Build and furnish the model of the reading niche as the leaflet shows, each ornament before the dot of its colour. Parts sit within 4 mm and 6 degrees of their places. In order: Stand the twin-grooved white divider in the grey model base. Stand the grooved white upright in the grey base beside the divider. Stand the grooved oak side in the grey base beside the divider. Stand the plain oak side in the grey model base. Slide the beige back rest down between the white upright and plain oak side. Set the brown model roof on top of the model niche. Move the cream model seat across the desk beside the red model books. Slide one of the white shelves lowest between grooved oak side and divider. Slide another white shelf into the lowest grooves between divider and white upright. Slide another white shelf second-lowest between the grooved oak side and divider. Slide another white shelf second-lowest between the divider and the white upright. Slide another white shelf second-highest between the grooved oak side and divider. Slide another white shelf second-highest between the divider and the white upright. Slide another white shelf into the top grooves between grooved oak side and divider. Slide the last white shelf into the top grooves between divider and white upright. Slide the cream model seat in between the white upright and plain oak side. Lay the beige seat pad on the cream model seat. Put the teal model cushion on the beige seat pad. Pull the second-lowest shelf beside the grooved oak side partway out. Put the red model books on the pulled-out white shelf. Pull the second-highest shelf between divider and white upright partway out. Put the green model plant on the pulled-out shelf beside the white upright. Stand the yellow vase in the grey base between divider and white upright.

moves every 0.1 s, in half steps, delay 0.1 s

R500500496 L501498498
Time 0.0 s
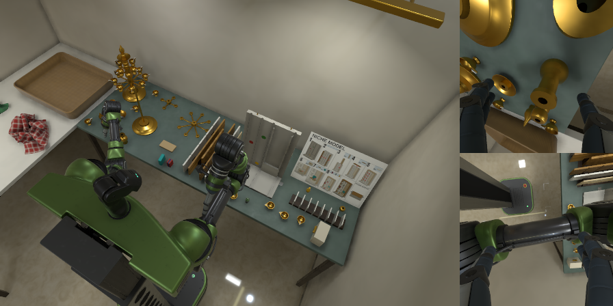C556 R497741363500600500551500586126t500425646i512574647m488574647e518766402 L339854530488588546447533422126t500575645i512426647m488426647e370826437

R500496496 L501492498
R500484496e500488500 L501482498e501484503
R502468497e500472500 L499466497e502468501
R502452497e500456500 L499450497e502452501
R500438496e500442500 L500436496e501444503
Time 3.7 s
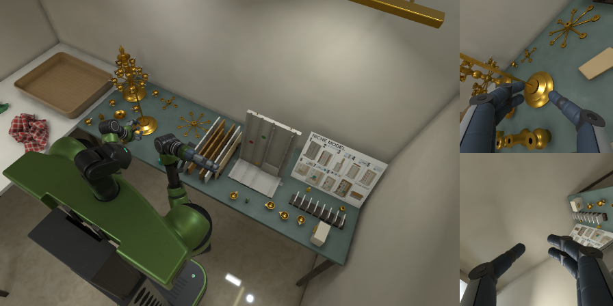C556 R494743394593515466501590544031t500476646i512524647m488524647e462808360 L388828505527555579547564439033t500526646i512475647m488475647e378818392

R489588564444428453500t500511496i500491497m500491497 L580498425466488434500t500489496i500509497m500509497
R490588565443428455500t500502499i500498499m500498499 L575490429466488434500t500497499i500502499m500502499
R492588566440430456500t500509497i500493498m500493498 L569486432468488438500t500490497i500508498m500508498
R491592567438430459500t500513495i500489497m500489497 L558486442474490448500t500486494i500512496m500512496
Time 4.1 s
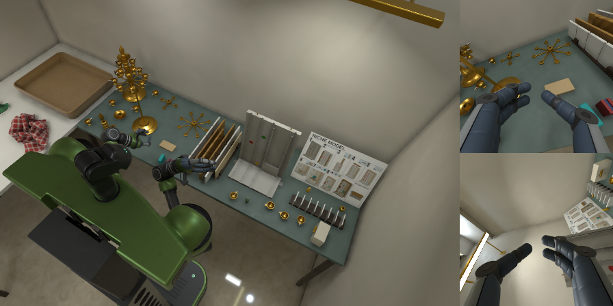C556 R492758408597481512518598513012t500486644i512515645m488515645e473819327 L404828491544556570572524435013t500515644i512484645m488484645e380819381

R491596567435432461500t500498501i500501501m500501501 L545488455479492458500t500501501i500499501m500499501
R488600568430432468500t500502500i500498500m500498500 L530490471486496473500t500497500i500503500m500503500
R485604569425434472500t500491505i500505503m500505503 L518494483493498484500t500509505i500494503m500494503
R481608568421436479500t500495503 L508496491498500492500
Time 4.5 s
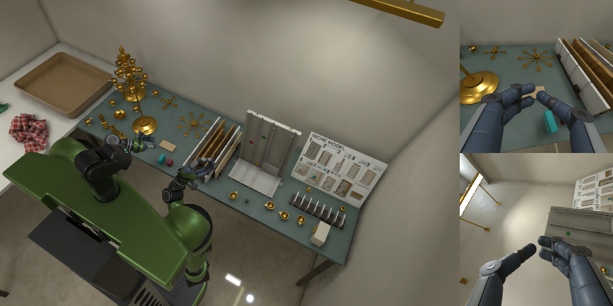C556 R490773421579474556538592488005t500490643i512512645m488512645e481819305 L411827484553553566578500437004t500510643i512489645m488489645e381820376

R478606569419438482500t500495502
R475600567418440488500
R471588565415440492500
R469574561414442494500
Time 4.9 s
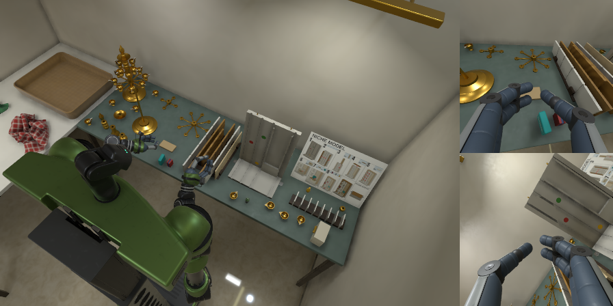C556 R485792433552501585555576466012t500485645i512514647m488514647e480817295 L412826484555552566578497437012t500515646i512486646m488486646e381820375

R468564558414442494500
R475560555413446493500
R480560551411448491500
R486568548409450490500
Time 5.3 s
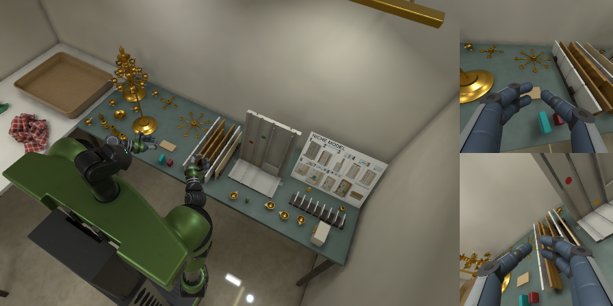C556 R479805444525542587571554454012t500485645i512514647m488514647e476819308 L412826484555551566578497437012t500515646i512486646m488486646e381820375

R491576544407454491500
R492578542403458493500 L501498498
R493576538402462495500
R489562533403466496500
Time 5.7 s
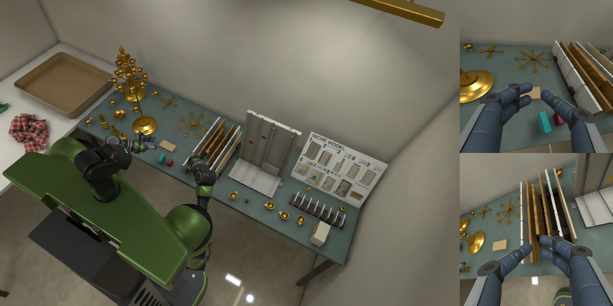C556 R477819451508581558585525453012t500485645i512514647m488514647e479817339 L412826484555552566578498437012t500515646i512486646m488486646e381820375

R486546526408472497500
R482524517419478497500
R485510509436484497500
R486500503459488498500
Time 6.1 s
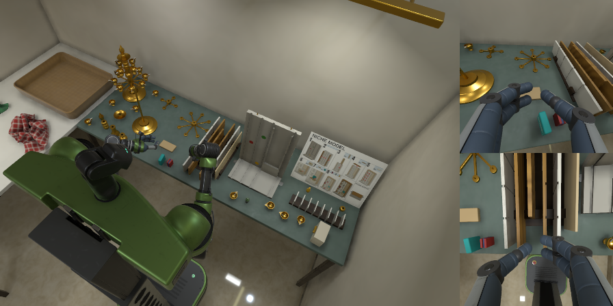C556 R474827455505599513592501461012t500485645i512514647m488514647e481807365 L412826484555552566578497437012t500515646i512486646m488486646e381820375

R491498499477494500500
hold
R499498497496498500500
hold
